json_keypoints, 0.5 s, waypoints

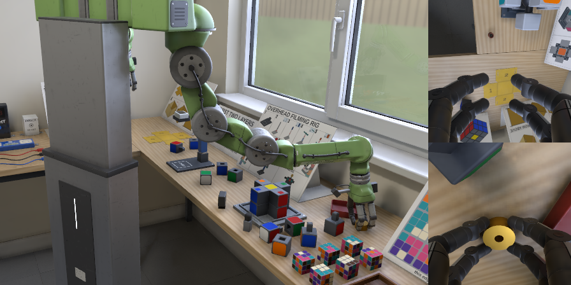R 453 -612 18, 11 -13 -99, 76 65 0, 21, tips 19 -19 146, 18 18 146, -18 16 146, -18 -18 146. L 491 484 310, 28 20 -94, 40 87 30, 26, tips 19 21 146, 18 -21 146, -18 -21 147, -18 21 146. Base. Camera -840 -938 680, 78 55 -31, 58 -81 3
{"right": {"points": [439.9, -596.8, 136.4, 437.8, -625.7, 18.2, 468.9, -599.2, 18.2], "thumb": [18.6, -19.3, 146.1], "index": [18.4, 17.6, 146.2], "middle": [-18.4, 16.0, 146.2], "ring": [-18.4, -17.8, 146.1]}, "left": {"points": [457.6, 460.3, 422.6, 500.0, 504.4, 316.9, 481.6, 464.3, 302.9], "thumb": [18.6, 21.0, 146.1], "index": [18.4, -21.3, 146.5], "middle": [-18.4, -21.3, 146.7], "ring": [-18.4, 20.8, 146.2]}, "base": [0.0, 0.0, 0.000]}

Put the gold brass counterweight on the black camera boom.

{"right": {"points": [444.2, -569.6, 181.5, 450.0, -590.9, 63.1, 464.4, -577.0, 63.0], "thumb": [18.6, 7.4, 133.0], "index": [18.4, -21.0, 123.6], "middle": [-18.4, -18.8, 125.5], "ring": [-18.4, 19.3, 124.8]}, "left": {"points": [457.8, 459.8, 422.9, 500.2, 503.9, 317.1, 481.8, 463.8, 303.1], "thumb": [18.6, 21.4, 145.6], "index": [18.4, -21.3, 147.0], "middle": [-18.4, -21.2, 146.7], "ring": [-18.4, 20.6, 145.8]}, "base": [0.0, -0.1, 0.000]}
